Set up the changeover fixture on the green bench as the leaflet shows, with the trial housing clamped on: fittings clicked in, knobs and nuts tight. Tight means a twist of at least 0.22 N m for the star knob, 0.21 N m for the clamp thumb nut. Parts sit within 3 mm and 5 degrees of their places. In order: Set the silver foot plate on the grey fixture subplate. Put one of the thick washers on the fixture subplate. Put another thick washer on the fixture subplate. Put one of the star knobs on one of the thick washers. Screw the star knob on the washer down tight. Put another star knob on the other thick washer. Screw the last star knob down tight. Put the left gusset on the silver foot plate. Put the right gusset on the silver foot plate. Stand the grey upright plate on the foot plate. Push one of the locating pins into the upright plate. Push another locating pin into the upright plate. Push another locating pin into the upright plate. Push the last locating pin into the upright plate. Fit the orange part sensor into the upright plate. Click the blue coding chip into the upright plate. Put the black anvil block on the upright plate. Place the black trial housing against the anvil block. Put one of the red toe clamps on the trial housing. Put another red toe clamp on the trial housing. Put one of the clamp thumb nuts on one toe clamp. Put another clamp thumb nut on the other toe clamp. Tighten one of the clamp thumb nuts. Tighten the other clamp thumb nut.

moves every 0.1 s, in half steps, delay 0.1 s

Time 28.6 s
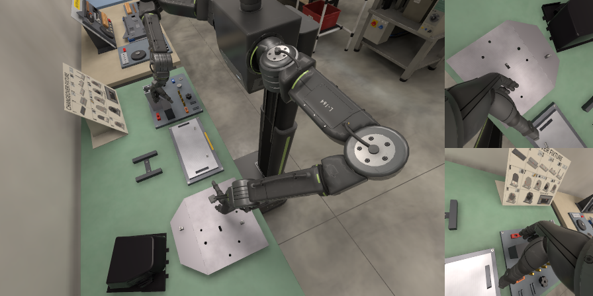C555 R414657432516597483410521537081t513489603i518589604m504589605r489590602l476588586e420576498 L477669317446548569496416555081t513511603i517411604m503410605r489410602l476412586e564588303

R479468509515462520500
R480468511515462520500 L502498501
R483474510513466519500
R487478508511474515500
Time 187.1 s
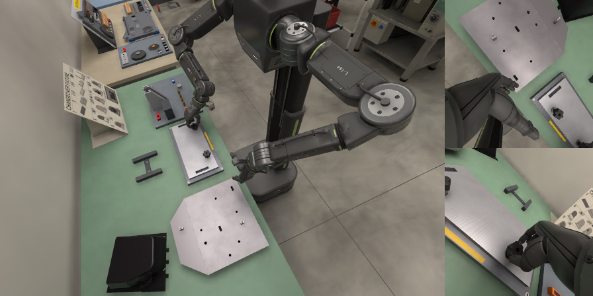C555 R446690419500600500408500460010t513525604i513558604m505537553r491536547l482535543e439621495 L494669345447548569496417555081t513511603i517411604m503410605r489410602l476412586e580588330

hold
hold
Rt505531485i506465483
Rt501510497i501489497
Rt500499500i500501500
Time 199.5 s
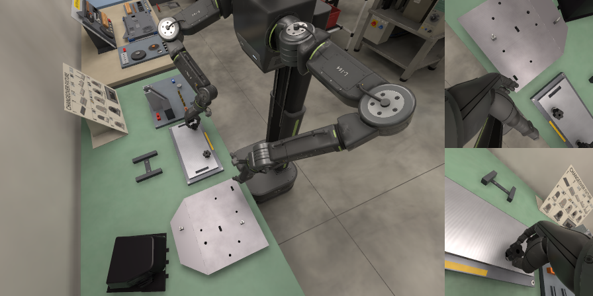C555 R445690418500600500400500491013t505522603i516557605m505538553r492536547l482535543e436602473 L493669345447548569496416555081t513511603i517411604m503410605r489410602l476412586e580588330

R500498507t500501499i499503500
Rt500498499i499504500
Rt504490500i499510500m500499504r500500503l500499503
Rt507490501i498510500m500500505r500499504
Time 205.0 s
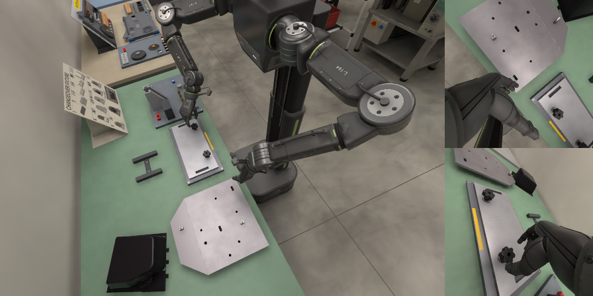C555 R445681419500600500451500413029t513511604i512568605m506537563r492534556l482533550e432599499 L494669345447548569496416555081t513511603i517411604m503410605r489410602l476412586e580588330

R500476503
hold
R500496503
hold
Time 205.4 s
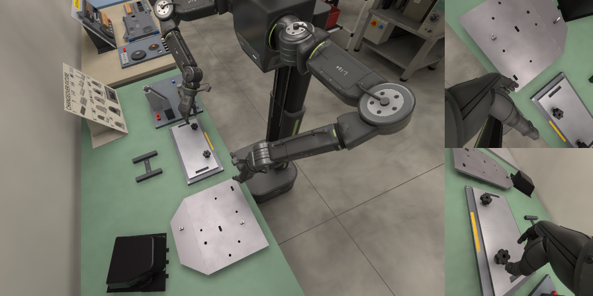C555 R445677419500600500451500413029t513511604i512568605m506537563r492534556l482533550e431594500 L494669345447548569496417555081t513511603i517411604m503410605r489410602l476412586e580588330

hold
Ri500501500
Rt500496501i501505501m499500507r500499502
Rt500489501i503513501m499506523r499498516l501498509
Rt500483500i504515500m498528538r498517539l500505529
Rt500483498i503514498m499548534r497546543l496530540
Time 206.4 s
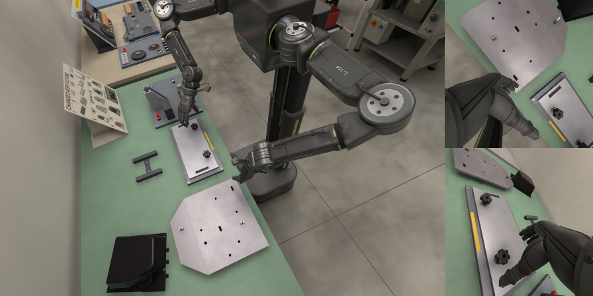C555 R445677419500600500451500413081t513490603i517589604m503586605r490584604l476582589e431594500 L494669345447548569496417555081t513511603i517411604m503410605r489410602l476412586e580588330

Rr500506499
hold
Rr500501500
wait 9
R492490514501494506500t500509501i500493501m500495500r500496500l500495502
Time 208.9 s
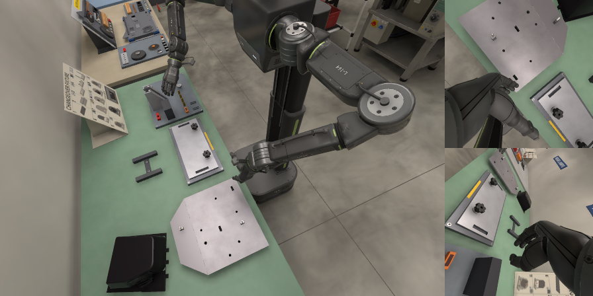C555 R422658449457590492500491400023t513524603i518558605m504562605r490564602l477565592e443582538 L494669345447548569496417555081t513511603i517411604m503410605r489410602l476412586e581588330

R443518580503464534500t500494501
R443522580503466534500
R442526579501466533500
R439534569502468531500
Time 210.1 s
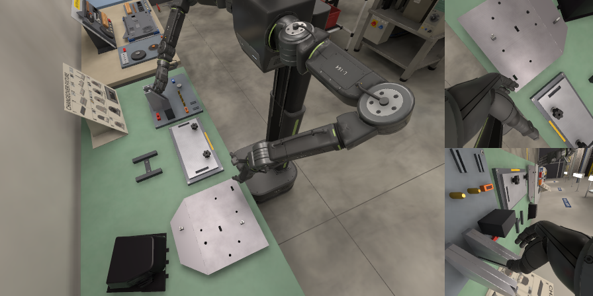C555 R398670469434571473538500407034t513516605i518563605m504562605r490564602l477564592e451592549 L493669345447548569496417555081t513511603i517411604m503410605r489410602l476412586e580588330

hold
hold
hold
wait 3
R491510496
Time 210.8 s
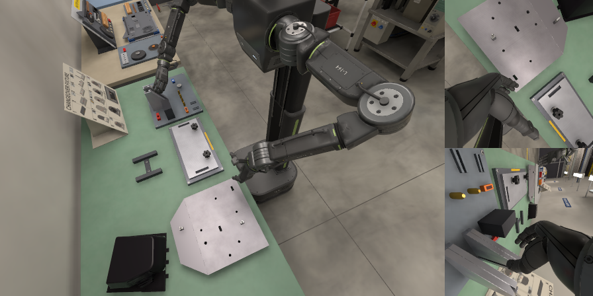C555 R398670469434571474538500407034t513516605i518563605m504562605r490564602l477564592e451592549 L493669345447548569496417555081t513511603i517411604m503410605r489410602l476412586e580588330

R480520491
R470530486
R468532487t500504500i500497500m500498500r500497500l500497500
R470530486t500506500i500495500m500496500r500495500l500495500
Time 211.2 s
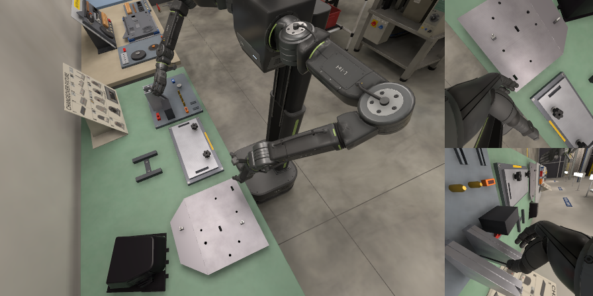C555 R394673467435571473538500407034t513516605i518562605m504562605r490563602l477564592e449594546 L493669345447548569496417555081t513511603i517411604m503410605r489410602l476412586e580588330

R475526490i500495500m500496500r500495500l500495500
R486516495t500505500i500495500m500496500r500495500l500495500
R494508498t500504500i500495500m500496500r500494500l500495500
Rt500504500i500495500m500496500r500494500l500495500
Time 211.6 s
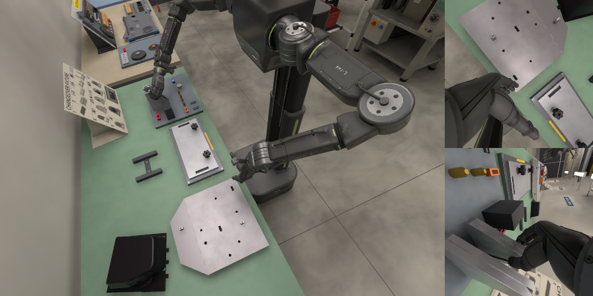C555 R390678466435571473538500407022t513522605i518556605m504558605r490557602l476558592e446598542 L493669345447548569496417555081t513511603i517411604m503410605r489410602l476412586e581588330

Rt500504500i500494500m500496500r500494500l501495500
Rt499499500i500499500m500496501l501495500
Rm500496500r500500499l500495500
Rm500495500l500495500
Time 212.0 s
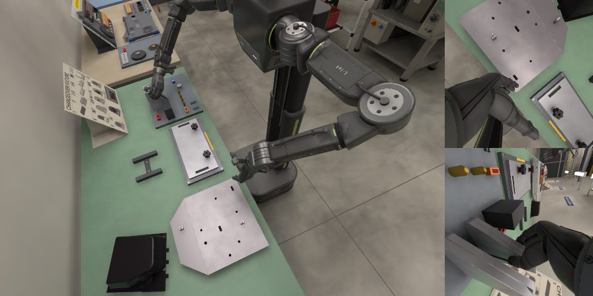C555 R390678466434571474538500407018t513522605i518553606m504553606r489552603l477552592e446598541 L494669345447548569496417555081t513511603i517411604m503410605r489410602l476412586e581588330

Rt500503499i500498499m500499499r500499500
R502494501t502524492i499488496m500495498r500498499l501499500
R502484501t505541479i499479491m500491495r500495499l501498499
R502472501t507548468i499475487m500487493r501493498l501496499
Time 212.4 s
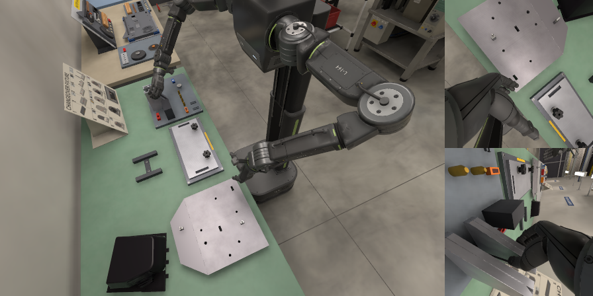C555 R390678466434571474538500407015t513523605i517551605m504551605r489551602l477550592e446598541 L493669345447548569496417555081t513511603i517411604m503410605r489410602l476412586e580588330

R502456501t507546470i500474487r501494498
R504434501r501494498
R506408499t506545470i500473486m502486493r500494498
R503388500t502542471i500469483
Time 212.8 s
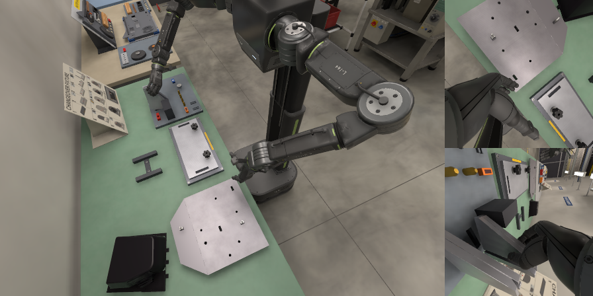C555 R390670466434571474538500407012t518527604i516553606m502551605r490548601l478546591e446594543 L493669345447549569496417555081t513511603i517411604m503410605r489410602l476412586e581588330

R504372501
R512380486498500499500
R530404458498498496500t500542471
R548436426497498493500
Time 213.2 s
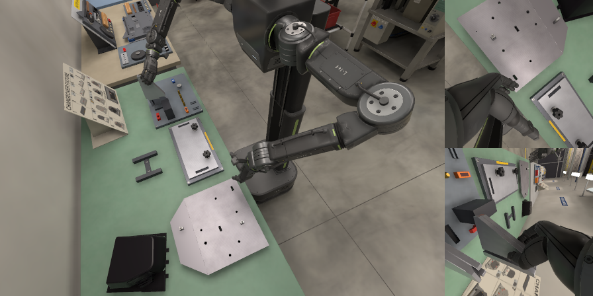C555 R391651464434570473538500407012t518527604i517553606m505551605r489548601l478546591e448579545 L493669345447548569496417555081t513511603i517411604m503410605r489410602l476412586e581588330

R561466401497496490500
R569484389498496489500t499542472r501496499l501499500
R572492384498496489500
R575494384495496489500
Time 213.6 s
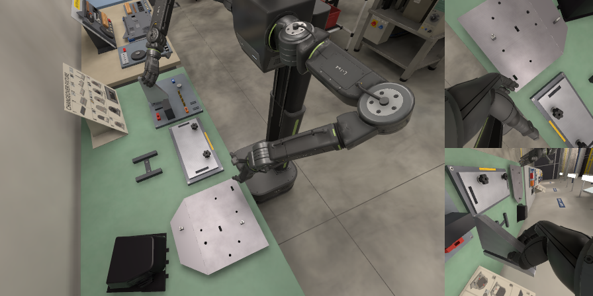C555 R400646448439574471539497408013t518527604i517553606m505551605r490548602l478546592e444571538 L493669345447549569496417555081t513511603i517411604m503410605r489410602l476412586e581588330

R575494384495496489500
R575496384495496489500t498542472r500495498l501499499
R576494382495494489500
R576496382495496489500
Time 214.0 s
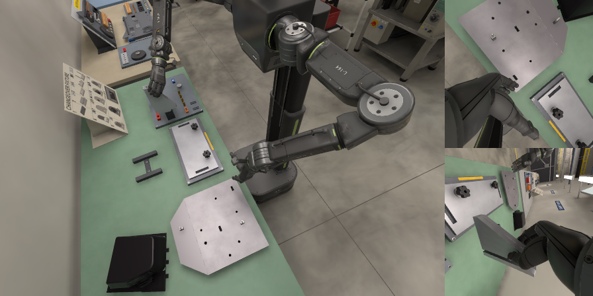C555 R412646429444577469540493409013t517527604i517553606m505551605r490548602l478546591e438571525 L493669345447549569496417555081t513511603i517411604m503410605r489410602l476412586e581588330

R576494382495496489500
R575494384494496491500
R574494386494494491500t497542472e484510391
R574498386495494489500e489516387
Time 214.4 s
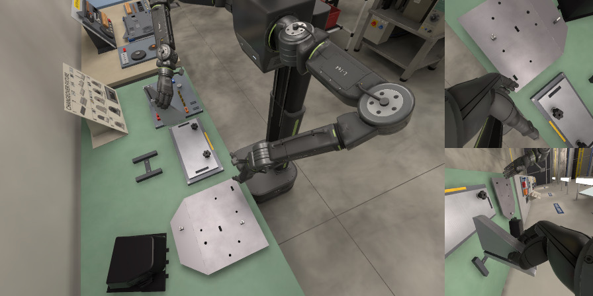C555 R424646409449579467542489410013t517527604i517553606m505551605r489548602l478547591e433573509 L493669345447548569496417555081t513511603i517411604m503410605r489410602l476412586e581588330

R574504386495496489500e496518384
R574512386495496489500
R573520387494496491500
R572526389494496491500
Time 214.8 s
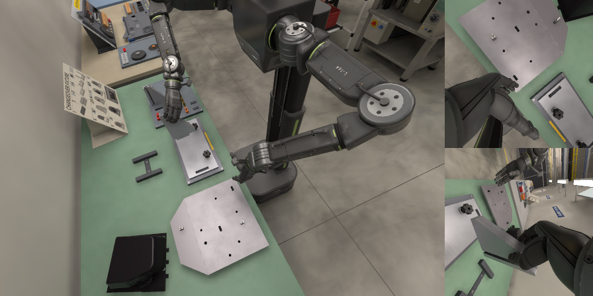C555 R436648389455582464543485411013t515526604i517552606m505551605r489549602l478547591e432575490 L494669345447548569496417555081t513511603i517411604m503410605r489410602l476412586e581588330

R570534391495496489500
R565542399495496489500
R558550411
R545554434496498495500t498543472r501494498l502498499
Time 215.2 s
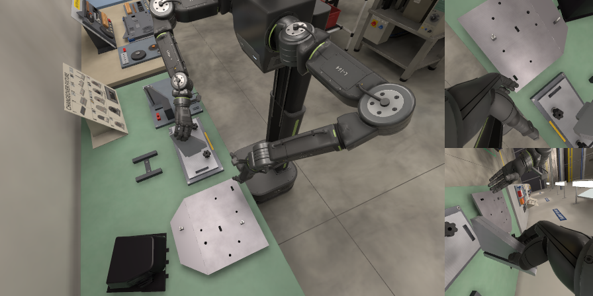C555 R447654371460584462544481412013t515526604i517552606m505551605r489549602l478547591e435584472 L494669345447548569496417555081t513511603i517411604m503410605r489410602l476412586e581588330

R529556459
R516554482
R506552495m499487494r501493497l502499499
R502540501498500499500
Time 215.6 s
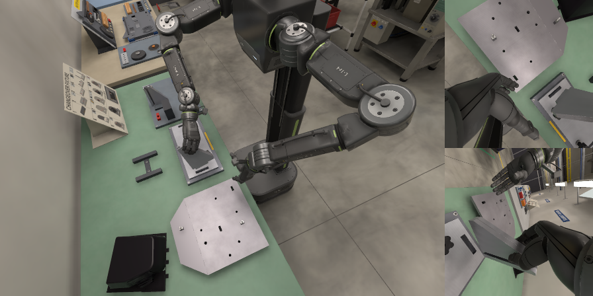C555 R452664363462584461545480413013t514526604i517552605m505551605r489549602l478548591e439594464 L494669345447548569496417555081t513511603i517411604m503410605r489410602l476412586e581588330

hold
Ri498471484l501500500
hold
hold
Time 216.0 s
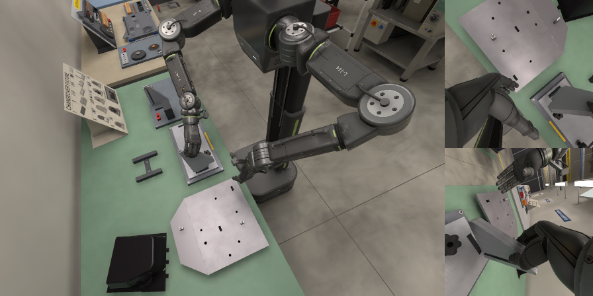C555 R452669363462584461545479413013t514525604i518552605m504551605r489550602l479549591e440600463 L493669345447548569496417555081t513511603i517411604m503410605r489410602l476412586e581588330

hold
Ri497473485r501493497l500498499
hold
hold
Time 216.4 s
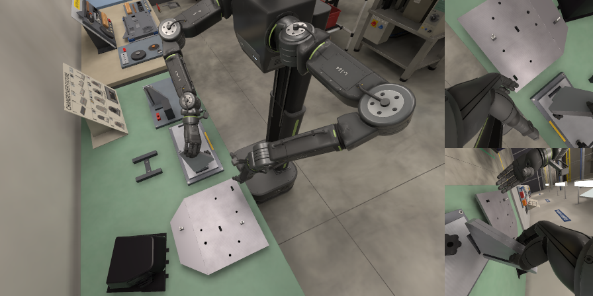C555 R452669363462584461545479413013t513525604i519551605m504551605r490550602l479550591e440600463 L494669345447548569496417555081t513511603i517411604m503410605r489410602l476412586e581588330

hold
R502496504
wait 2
R499500504496502495500
R498504503493504493500
R498508503493506493500
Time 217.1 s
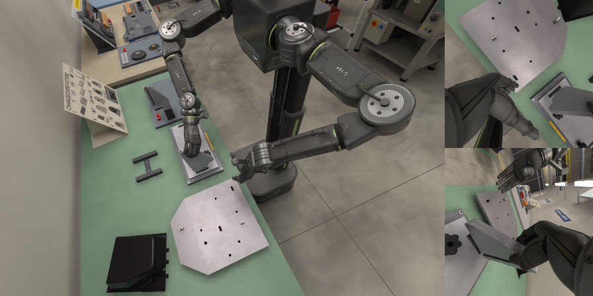C555 R452669363462584461544479413013t513525604i519551605m504551605r490551602l478551591e440601464 L494669345447548569496417555081t513511603i517411604m503410605r489410602l476412586e581588330

R498510503e504518501
R498510506e503508500
R498506506t501544472l499498500e502504497
R497502508
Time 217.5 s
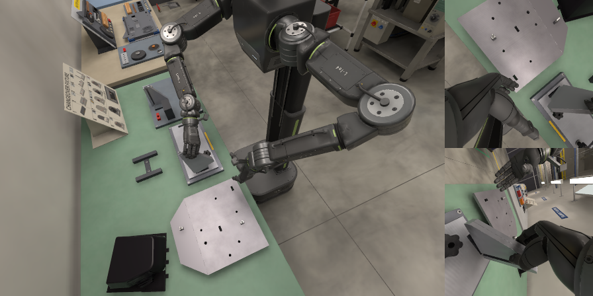C555 R451671363464584459541475412013t512525604i519551605m504551605r490551602l478551591e440605465 L493669345447548569496417555081t513511603i517411604m503410605r489410602l476412586e581588330

R495498507503500500500
R498498499510500503500l500496499
R502498487517500507500
R507498476525500510500e530438423
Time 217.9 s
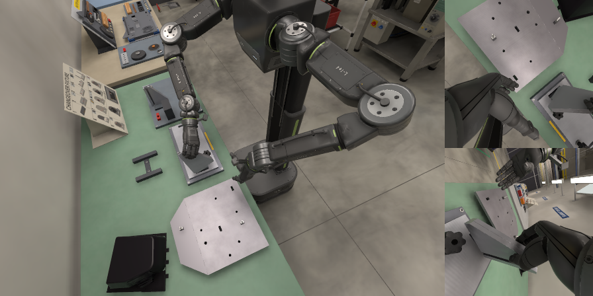C555 R450672363464585461541477412014t512525604i519551605m504551605r490551602l477550591e440603464 L493669345447548569496417555081t513511603i517411604m503410605r489410602l476412586e580588330

R510498473527500514500e540438416
R518500481519502521500e534470438
R526504491509502529500e523512467
R533508502501502533500e513544492
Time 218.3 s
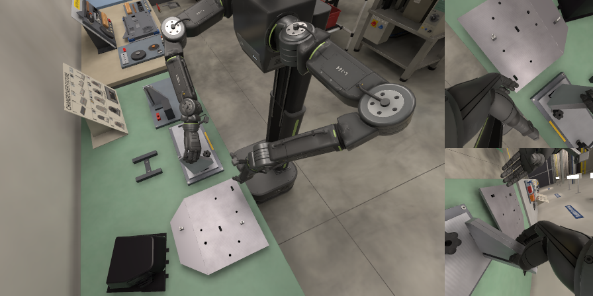C555 R451673359457586472542492410014t512525604i519551605m504551605r490550602l477550591e445595453 L494669345447548569496416555081t513511603i517411604m503410605r489410602l476412586e581588330

R533508506497500532500e509560504
R527508507497500525500e509554504
R521508505497500515500i497473484m500488494l502496499e507542507
hold
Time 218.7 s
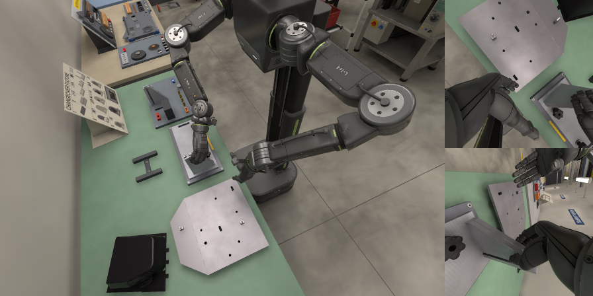C555 R456674359443577473543499410013t512525604i519551605m504551605r490550602l477550591e447602453 L494669345447548569496417555081t513511603i517411604m503410605r489410602l476412586e580588330

hold
hold
hold
R502506504t503544472m502488495l501497499
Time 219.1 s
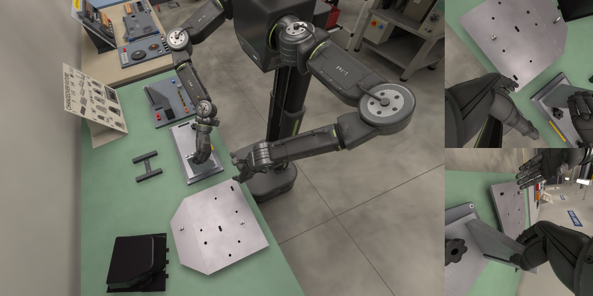C555 R457674359440575472542500409013t512525604i518550605m502551605r490550602l478550591e447605453 L494669345447548569496417555081t513511603i517411604m503410605r489410602l476412586e580588330

R502512504e504522505
R502518504e505530506
R501520506e505530506
R499520504e506524502
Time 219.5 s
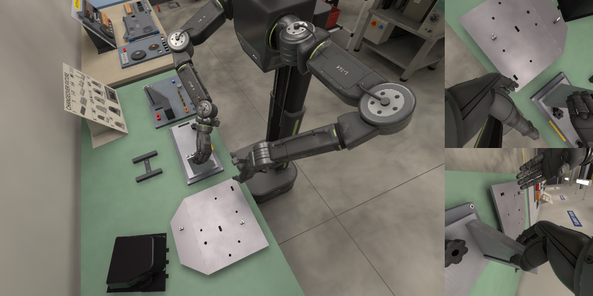C555 R458675359440575472542500409014t510524604i518550605m504550605r490550602l477550591e447607454 L494669345447548569496417555081t513511603i517411604m503410605r489410602l476412586e580588330

R498516503t510546469i498475487m501487493r501494498l500499500e504516501
R498506503e502510501
R498498503e499508504
R499490504e497506508
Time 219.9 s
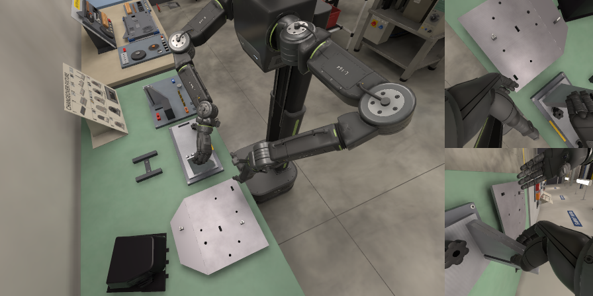C555 R458675359440575472542500409013t510525604i518551605m505551605r490551602l476551592e448609455 L494669345447548569496417555081t513511603i517411604m503410605r489410602l476412586e580588330

R499486504e496506509
R499484504
hold
hold
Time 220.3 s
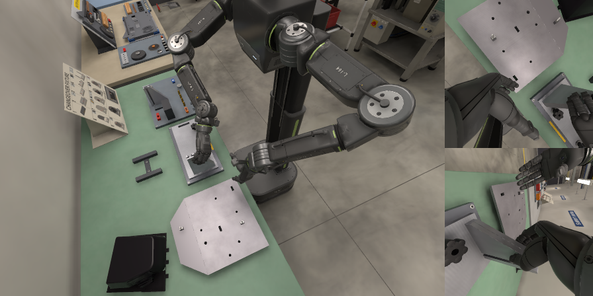C555 R457674359441576473543501410014t513525604i519551605m506551605r490551602l477551592e447610456 L493669345447548569496416555081t513511603i517411604m503410605r489410602l476412586e580588330

R502488504
Rt506545470l499497499
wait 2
R502494504t502526489i498486494m499492496r500496499l500499500
R502498504t501500500i500499500m500499500r500499500l501500500e504514501
Rt500499500i500501500m500501500r500501500l500501500e504516505
R504498505
